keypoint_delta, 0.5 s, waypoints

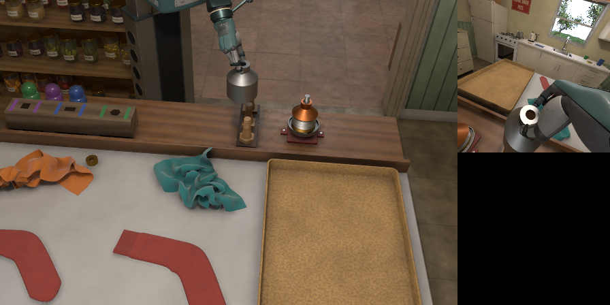R 43 869 1252, 41 91 -7, -17 1 -99, 23, tips 14 20 124, 15 70 125, 7 45 63. Base. Camera 1163, 0 70 72, 100 0 0

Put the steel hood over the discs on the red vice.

R641500504495500503511499532t503525494i504476493m500500500 B500500500
